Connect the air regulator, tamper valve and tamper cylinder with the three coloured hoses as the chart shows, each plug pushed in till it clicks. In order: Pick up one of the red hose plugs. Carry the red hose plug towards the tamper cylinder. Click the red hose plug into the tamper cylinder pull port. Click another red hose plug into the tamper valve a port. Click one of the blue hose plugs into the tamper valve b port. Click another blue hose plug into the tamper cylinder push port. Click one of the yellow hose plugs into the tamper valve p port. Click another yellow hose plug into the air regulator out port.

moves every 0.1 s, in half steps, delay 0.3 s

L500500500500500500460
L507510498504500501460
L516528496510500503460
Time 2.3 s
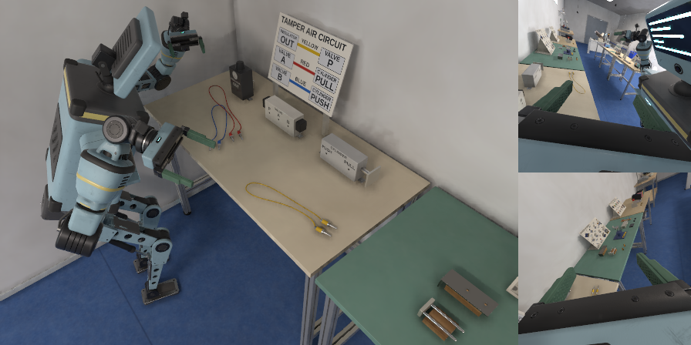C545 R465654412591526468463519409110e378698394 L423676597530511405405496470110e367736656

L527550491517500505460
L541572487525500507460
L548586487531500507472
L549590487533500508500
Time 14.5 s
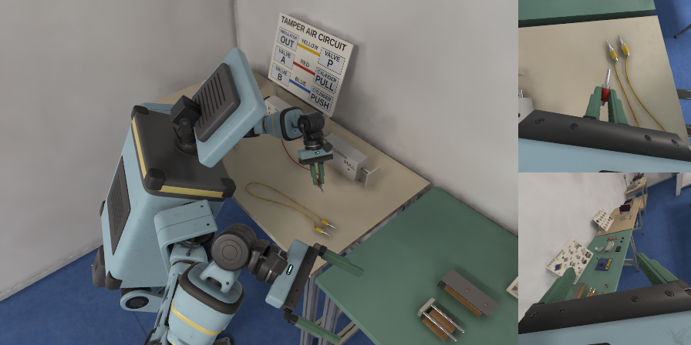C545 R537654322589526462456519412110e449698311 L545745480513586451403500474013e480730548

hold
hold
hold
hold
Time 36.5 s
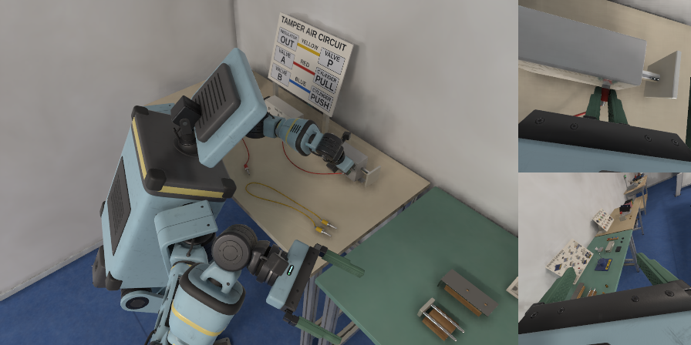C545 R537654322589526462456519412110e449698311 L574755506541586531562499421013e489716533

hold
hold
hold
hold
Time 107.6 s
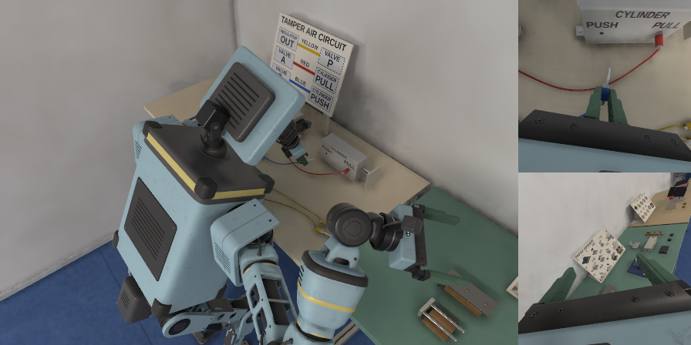C545 R592654349596526489484519403110e511698312 L535750515538590519545500411013e464722558

L547526531
L543520531
L530510521
L515502510
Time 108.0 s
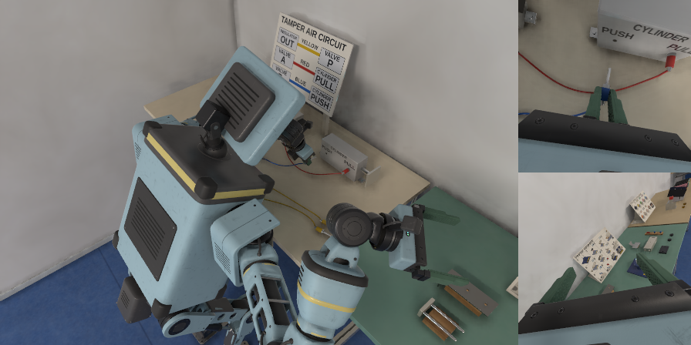C545 R592654349596526490484519403110e511698312 L541753518534590526561500421013e467719555

hold
hold
L500500500
hold
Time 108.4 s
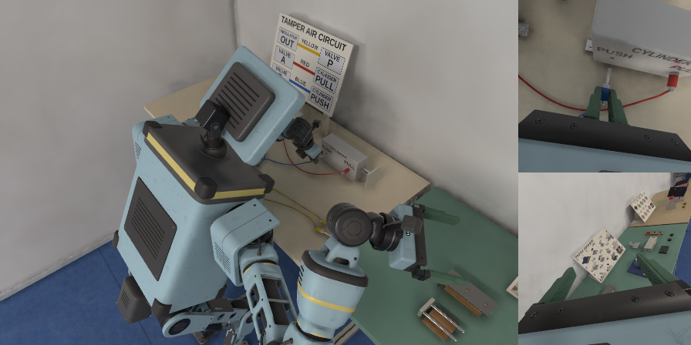C545 R592654349596526489484519403110e511698312 L546755522534590526561500421013e468719555

hold
L502500501
L507500504500498500500
L510500506
L510500508501498498500
L510500508
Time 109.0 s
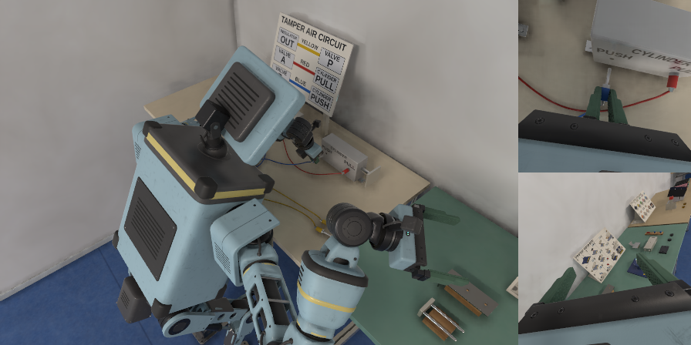C545 R592654349596526490484519403110e511698312 L546755523534590526561500421013e468719555

L510500508
L510500508
L510500508
L508500507
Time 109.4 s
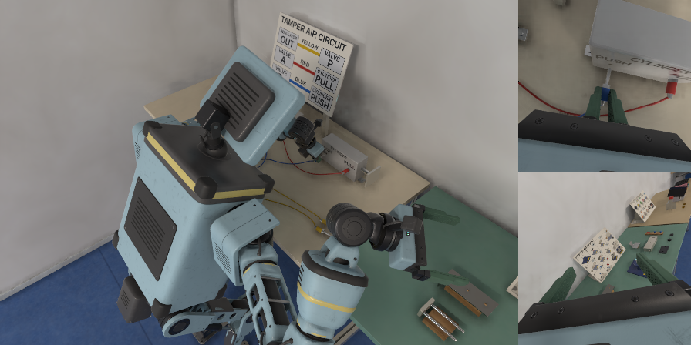C545 R592654349596526490484519403110e511698312 L549755524534590527562500422013e468719554

L508500507
L510500508501500498500
L510500508
L510500508
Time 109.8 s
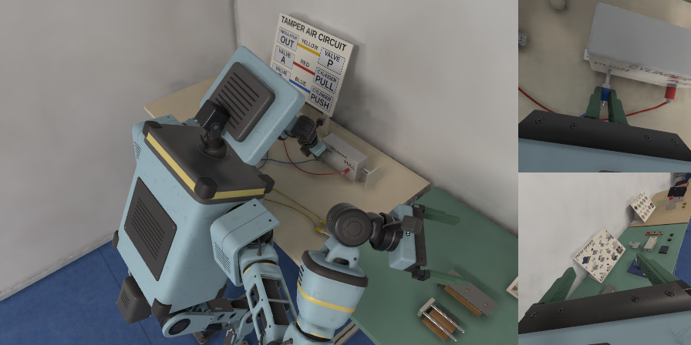C545 R592654349596526490484519403110e511698312 L551756526534590527562500422013e469719554

L511500509
L513500510
L514502512501500498500
L513500510
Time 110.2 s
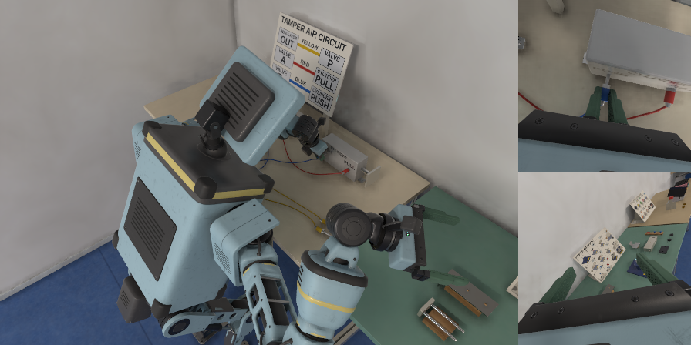C545 R592654349596526490484519403110e511698312 L552756527534590527562500421013e469718554

L514500512
L517502514
L521502516
L521502516
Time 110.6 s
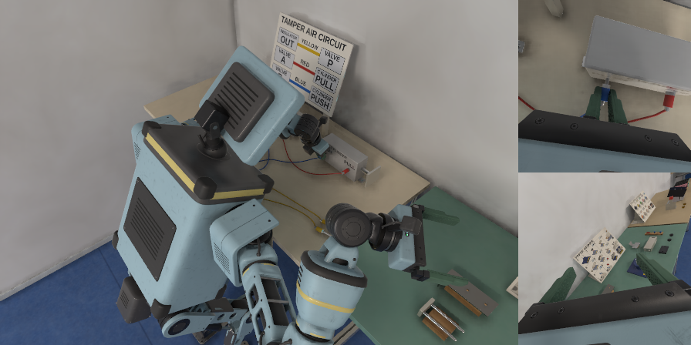C545 R592654349596526490484519403110e511698312 L553755528534590527562500421013e470718553

L517500514
hold
L508500507
L504500505
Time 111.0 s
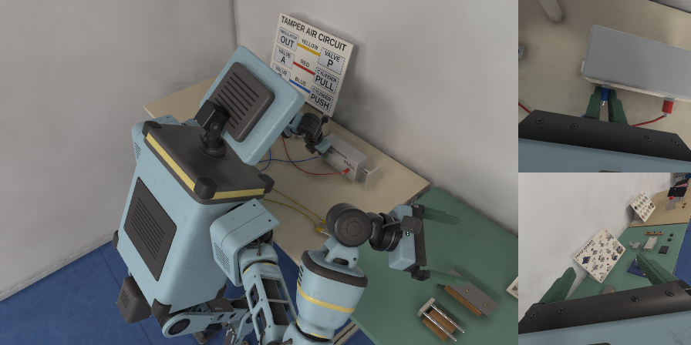C545 R592654349596526490484519403110e511698312 L556756529534590527562500422013e470718553

L500500500
L498500499
hold
hold
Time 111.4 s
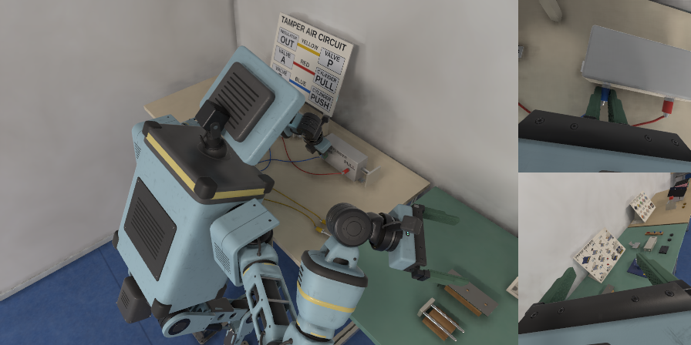C545 R592654349596526490484519403110e511698312 L556756529534590527562500421013e471718553

hold
hold
hold
L498500499500500500519
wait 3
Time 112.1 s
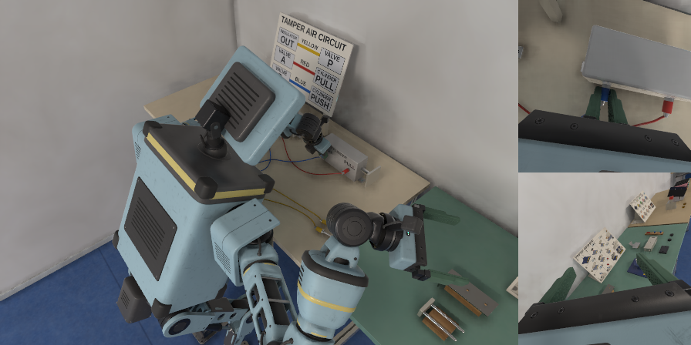C545 R592654349596526490484519403110e511698312 L556756529535589528562500421013e470718553

L497492498
L490474492
L481458476
L474450451500504500500
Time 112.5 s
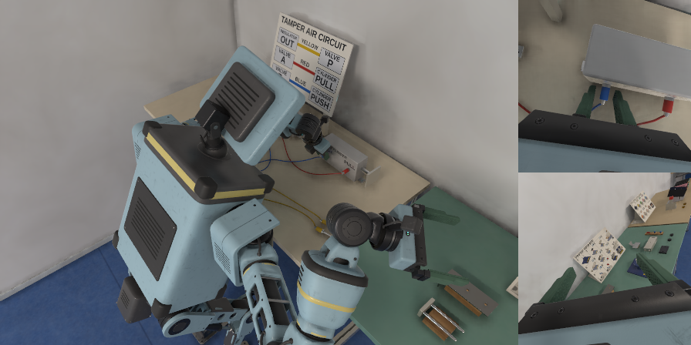C545 R592654349596526490484519403110e511698312 L555755529535590528562500421032e470718553

L477456443500512500500
L486476456500526500500
L492496461501534498500
L493504450501538498500
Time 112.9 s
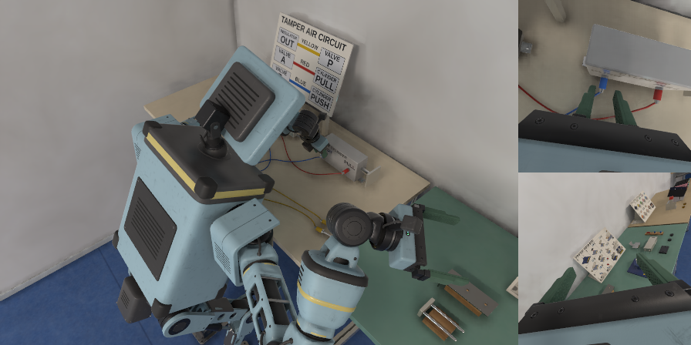C545 R592654349596526490484519403110e511698312 L552748524536589527561500421032e471715553

L492504436501540498500
L491504431501538498500
L490504432501538498500
L490504432498538499500
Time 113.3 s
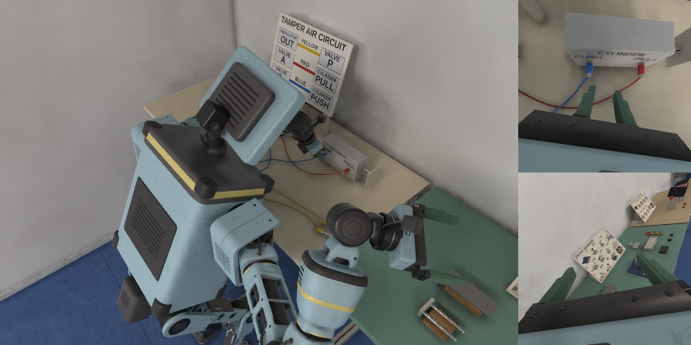C545 R592654349596526490484519403110e511698312 L549745514542589519541500409032e470714553

L490504432498538499500
L490502432499538497500
L490502432499538497500e511500488
L488504431499538497500e512500486
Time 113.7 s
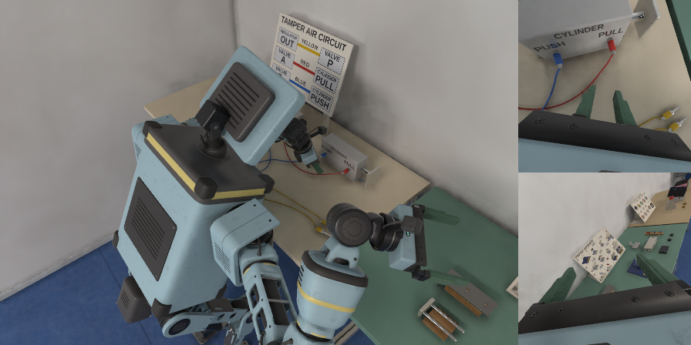C545 R592654349596526490484519403110e511698312 L547746499547588507514500401032e472716552

L488504431498538499500
L488504431498538499500
L487502433499538497500
L485502432499538497500
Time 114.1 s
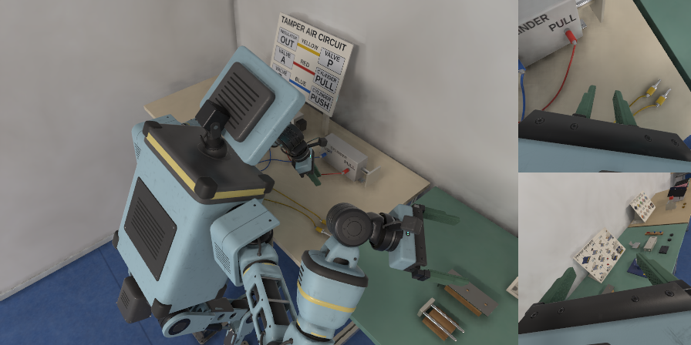C545 R592654349596526489484519403110e511698312 L545746484548587493485500401032e474716549

L488502436498536499500
L490504444498532499500
L492502457498524499500
L494502469498516499500
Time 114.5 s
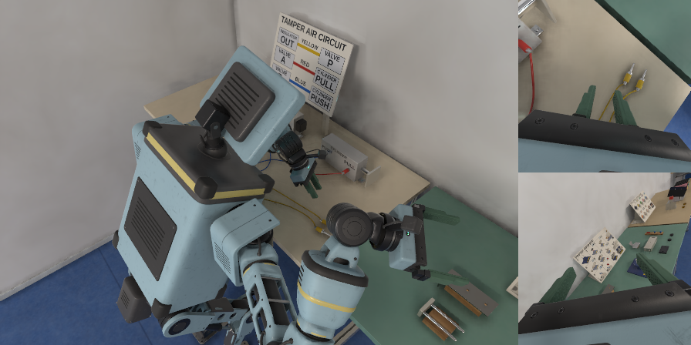C545 R592654349596526489484519403110e511698312 L542747469546587479458500409032e478718545

L495500481498512499500
L498500492
hold
L500500500
